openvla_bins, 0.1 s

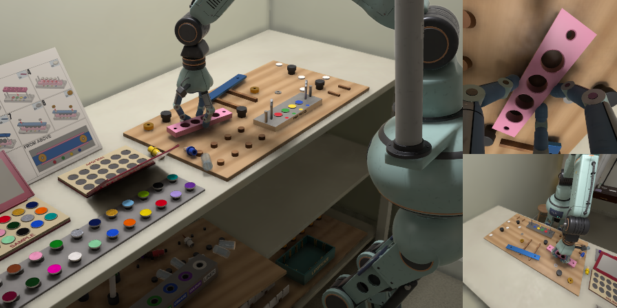R -94 -97 1659, 1 87 50, -66 -37 66, 38, tips 0 -38 147, 16 14 145, -18 13 144. Base. Camera 779, -1 -87 -50

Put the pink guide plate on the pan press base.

139 118 126 127 126 127 42 128 128 128 128 128 128 128 128 128 128 128 128
